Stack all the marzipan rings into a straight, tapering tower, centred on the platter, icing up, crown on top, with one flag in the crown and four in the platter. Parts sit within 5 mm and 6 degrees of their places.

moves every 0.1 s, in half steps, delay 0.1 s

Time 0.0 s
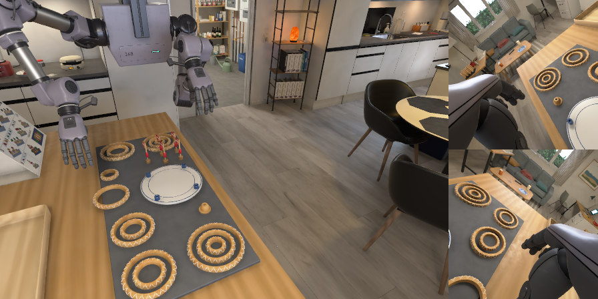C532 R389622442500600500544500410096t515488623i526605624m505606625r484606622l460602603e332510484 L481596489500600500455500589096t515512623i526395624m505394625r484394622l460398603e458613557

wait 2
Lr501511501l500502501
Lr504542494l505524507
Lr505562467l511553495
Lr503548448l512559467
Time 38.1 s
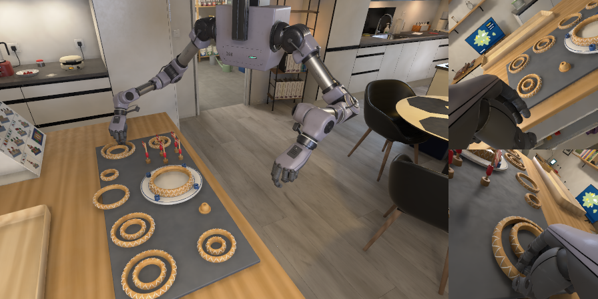C532 R373676558500600501493500400006t515535624i521556625m505557625r489540561l473537556e432606632 L555636427500600500585500552023t515472625i522434626m505434625r489460566l473462559e626603501

hold
R500500500498502500500r500501498l500501498
R502494500494502501500
R501484502487500501500r500501498l500501498
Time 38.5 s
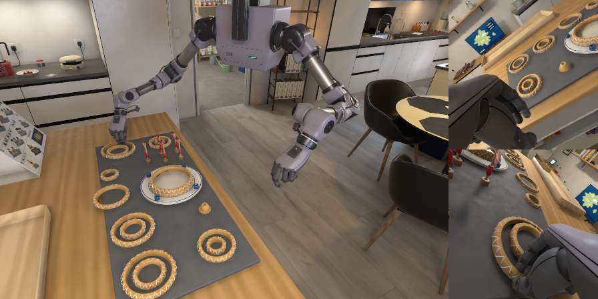C532 R373676558500600500493500400006t515536624i521556625m505557625r488541558l473538553e432605633 L555636427500600500585500552023t515472625i522434626m505434625r489460566l473462559e626603501

R499470504483500502500
R497460503483500502500
R500450502484500500500t503522491i499487495r500501499l500501499
R502442499488498499500
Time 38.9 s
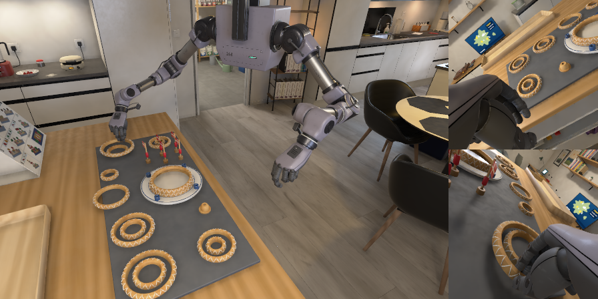C532 R373669558498599489493489401006t515537624i521557625m505558626r488542556l473539552e429597641 L555636427500600500585500552023t515472625i522434626m505434625r489460566l473462559e626603501

R509426490492496500500
R523412475496490499500
R544414453498484500500
R564424433500480500500
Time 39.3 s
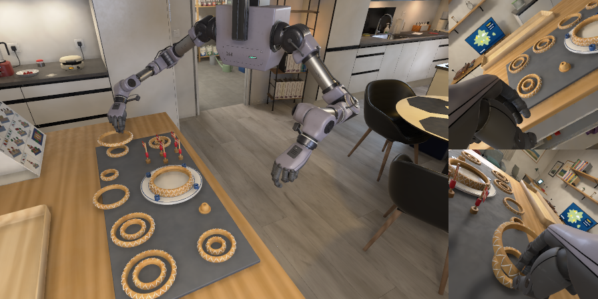C532 R377653555499599484498484401006t515537624i521558626m505558626r488543555l472540551e423585647 L555636427500600500585500552023t515472625i522434626m505434625r489460566l473462559e626603501

R577442420500478500500
R582454415500476500500
R585464412498474500500
R585474412498474500500
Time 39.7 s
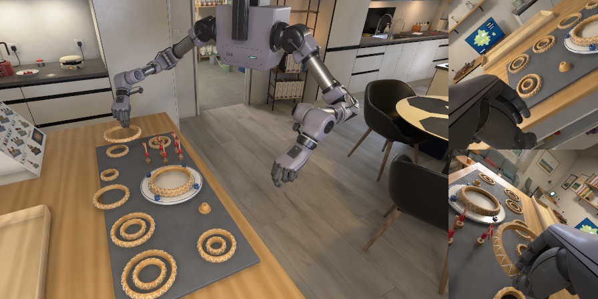C532 R393641538501599485514485402006t515537624i521558626m505558626r488543555l472540551e427598637 L555636427500600500585500552023t515472625i522434626m505434625r489460566l473462559e626603501

R586482410500472500500
R586490408500472498500
R586498408500472498500
R588508408500474500500
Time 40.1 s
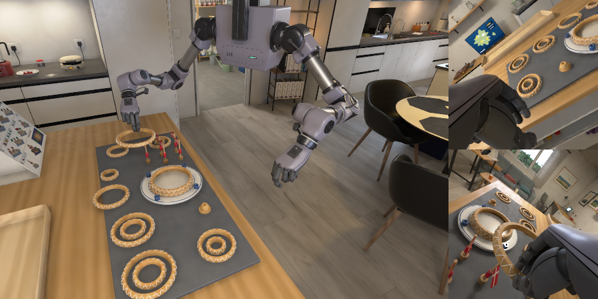C532 R411638519505599485533484407006t515537624i521558626m505558626r488543555l472540551e442618610 L555636427500600500585500552023t515472625i522434626m505434625r489460566l473462559e626603501

R588520410500474500500
R585530412500476500500
R582542415500478500500
R577550422500480500500
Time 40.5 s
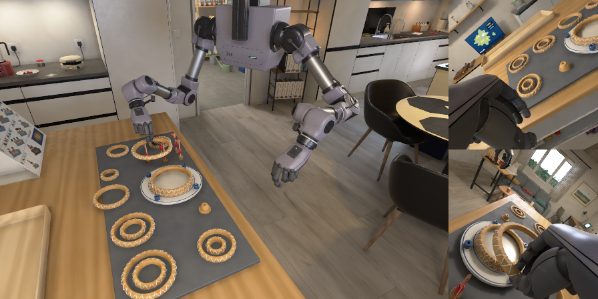C532 R429643501507599486549484414005t515537624i521558626m505558626r488543555l472540551e461624583 L555636427500600500585500552023t515472625i522434626m505434625r489460566l473462559e626603501

R565550436500484500500
R544540453500490500500
R522524477500494500500t502520492i499486495m500488494l500501500
R508508494
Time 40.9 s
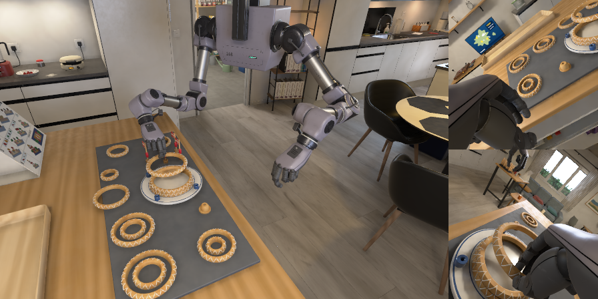C532 R441653488509599488558485420006t515537624i521558626m505558626r488543555l472540551e471623571 L555636427500600500585500552023t515472625i522434626m505434625r489460566l473462559e626603501

R500500500
hold
hold
hold
hold
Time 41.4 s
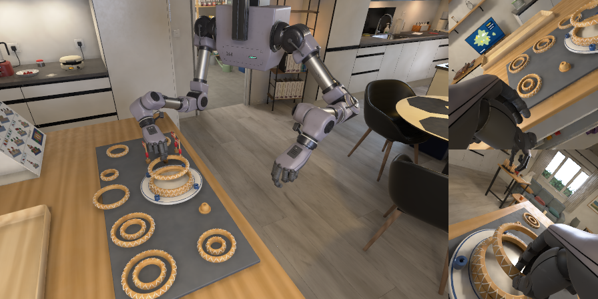C532 R441653488509599488558485420006t515537624i521558626m505558626r488543555l472540551e471623571 L555636427500600500585500552023t515472625i522434626m505434625r489460566l473462559e626603501

R498498500
hold
hold
hold
R501516502498500500500
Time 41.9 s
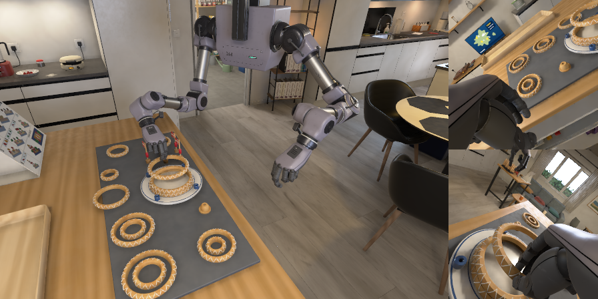C532 R441653488509599488558485420006t515537624i521558626m505558626r488543555l472540551e471623571 L555636427500600500585500552023t515472625i522434626m505434625r489460566l473462559e626603501

R503534503
R503544505500500498500
R501542502
R500536502i499485494
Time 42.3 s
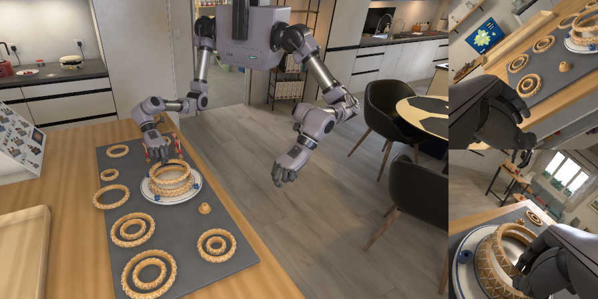C532 R441661489510599488558484420006t515537624i521558626m505557626r488543555l472540551e471624573 L555636427500600500585500552023t515472625i522434626m505434625r489460566l473462559e626603501

R502530500
R502518500
hold
hold
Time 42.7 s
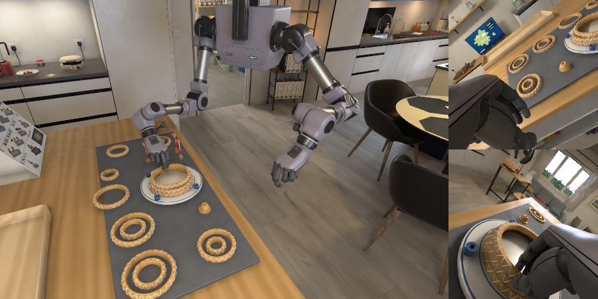C532 R442665489510599487558484420006t515537624i521558626m505557626r488543555l472540551e472624574 L555636427500600500585500552023t515472625i522434626m505434625r489460566l473462559e626603501

Rt502515495i499489496m500491496 L499504496t500498500i500502500m500502500
Rt501505499i500496499m500497499 L498508491
Rt500499500i500501500m500501500 L495510486m500501500
L496512485
Ri500501500 L496514483
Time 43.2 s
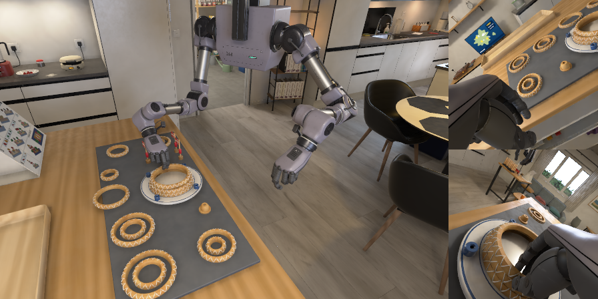C532 R442665489510599487558484420009t515535625i521559626m505559626r488543555l472540551e472624574 L555638425500600500585500552019t515470625i522436626m505436625r489460566l473462559e622605501

Rt500500499m500501500 L495514480
Rt500497500i500503500m500503500 L493516480
Rt500493500i501506499m500507499r500499503l500499502 L493520478
Rt500493500r500497506l500499504 L494522476
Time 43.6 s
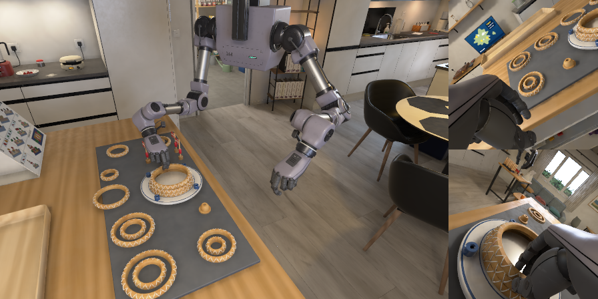C532 R442665489510599487558484420013t515533624i522561626m505561626r488543555l472540551e472624574 L553641421500600500585500552019t515470625i522436626m505436625r489460566l473462559e616609500

R500498500t500496500m500503500r500498507l500499504 L492520473
R500490500t500499500r500499506l500499505 L493520471
R500480500r500500504 L491522471
R500466500r500500503l500499503 L493522471
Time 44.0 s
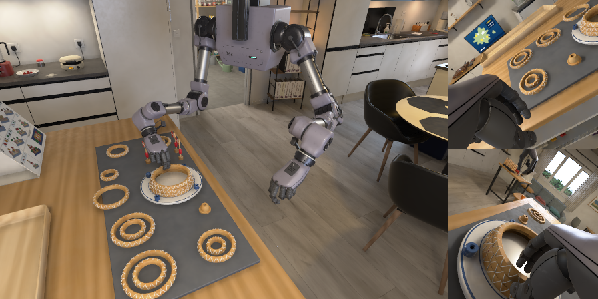C532 R442664489510599487558484420023t515528624i522566625m505566626r489540564l473539557e472624574 L552646415500600500585500552019t515470625i522436626m505436625r489460566l473462559e608611497

R495454503500502500500m500500499l500499502 L492522473
R477448519500508500500 L492522473
R455450541502514500500 L490522473
R434452560506522501500 L490524473
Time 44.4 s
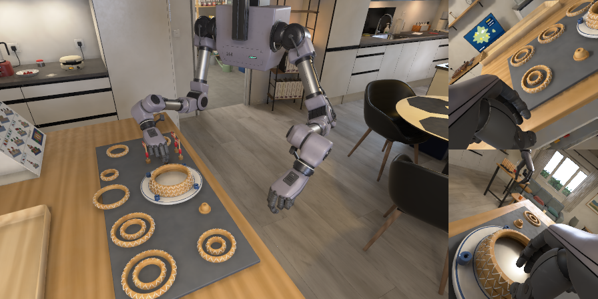C532 R439654491509599487555484418023t515528624i522566625m505566625r489540566l473538559e468624577 L551651409500600500585500552019t515470625i522436626m505436625r489460566l473462559e601612494

R423456570505530503500 L492524473
R420460573507536504500 L493522471
R422466574508538502500 L492522475
R421468571508540502500 L494518474
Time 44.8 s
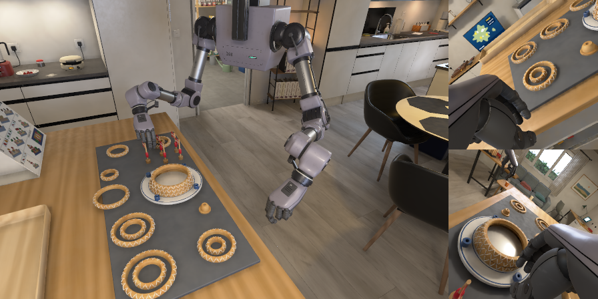C532 R423645506504599490536489407023t515528624i522566625m505566625r489540566l473538559e456625594 L549656404500600501585500552019t515470625i522436626m505436625r489460566l473462559e594611491

R418470575508540502500 L494518476
R418474573508538502500 L495516480
R416476574508538502500 L495516480498502500500
R418480573508536500500 L494514484
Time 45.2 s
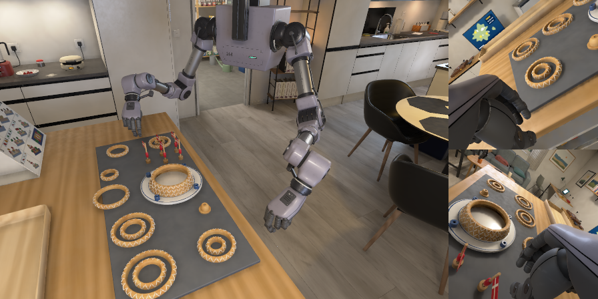C532 R406639521500600495508495400023t515528624i522566625m505566625r489540566l473538559e441617614 L547659399500600500586500552019t515470625i522436626m505436625r489460566l473462559e589610487

R423484572508532500500 L495512486
R434490560506524499500 L497510489
R450496543502516500500 L498508489
R472500524 L500504490
